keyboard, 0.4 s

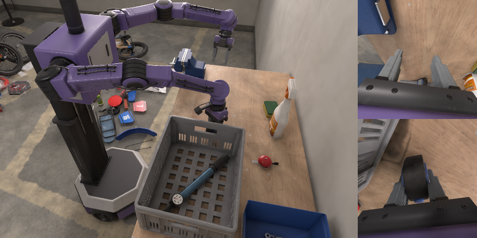R 165 822 753, 2 99 -13, -54 12 83, 36. L 223 724 1165, -15 91 -39, 93 0 -37, 58. Camera 1742, 0 71 71, 100 -1 0

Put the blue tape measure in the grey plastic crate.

R> a13 r94 w6 i1 j1 x10
